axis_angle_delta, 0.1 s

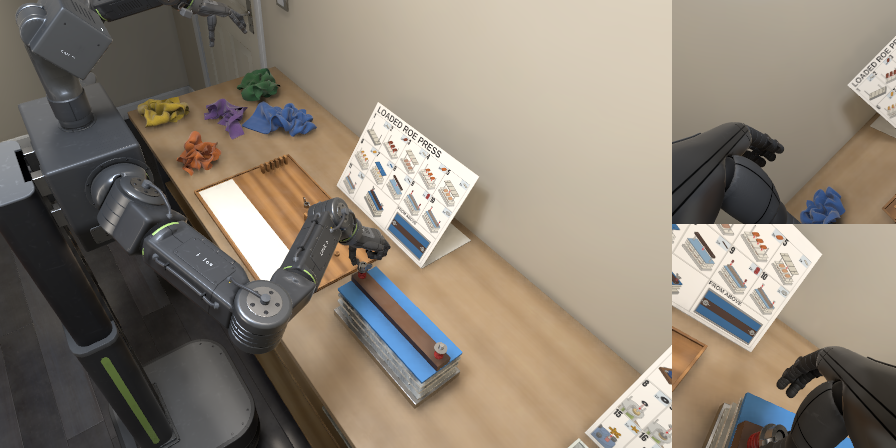R 509 -342 182, 0 0 -100, 97 -24 0, 50, tips 8 7 104, 20 69 105, 5 69 105, -8 33 56, -18 33 50. L 512 345 453, 20 -2 -98, -98 9 -20, 81, tips 13 10 103, 18 -89 104, 3 -90 105, -11 -90 102, -24 -88 86. Base. Camera 18 -951 1082, 39 59 -71, 84 -55 0

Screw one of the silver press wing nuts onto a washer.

right position: 2.5 0.1 0.0; rotation: -0.14 -0.67 -0.73 0.1; gripper: 5.0; thumb: 0.6 0.0 0.0; index: 0.0 0.0 0.0; middle: 0.0 0.0 0.0; ring: 0.0 0.0 0.0; little: 0.0 0.0 0.0
left position: 0.0 0.0 0.0
base: 0.0 0.0 0.0
